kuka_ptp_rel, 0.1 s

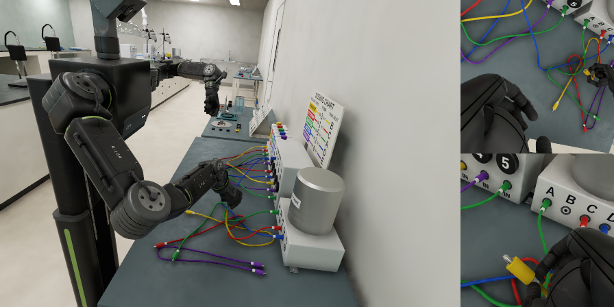R joints 49 34 -81 107 31 -60 89, 456 -8 94, -17 40 -90, 98 0 -19, 0, tips 15 31 91, 16 44 93, 6 38 52, -9 36 47, -18 35 43. L joints 82 98 -78 129 126 -71 87, 327 246 366, -26 -91 -32, -43 -18 88, 11, tips 14 -23 91, 14 -56 92, 6 -37 62, -9 -33 55, -18 -33 50. Torso joints 871. Base. Camera 457 -748 628, -2 91 -41, 99 6 9

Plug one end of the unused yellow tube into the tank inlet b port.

R: PTP_REL {A1 -0.09, A2 -1.20, A3 0.46, A4 -0.95, A5 -0.97, A6 -2.35, A7 3.43}
L: PTP_REL {A1 -0.03, A2 0.01, A3 -0.04, A4 0.01, A5 -0.03, A6 0.05, A7 -0.03}
L: GRIP(11.7)
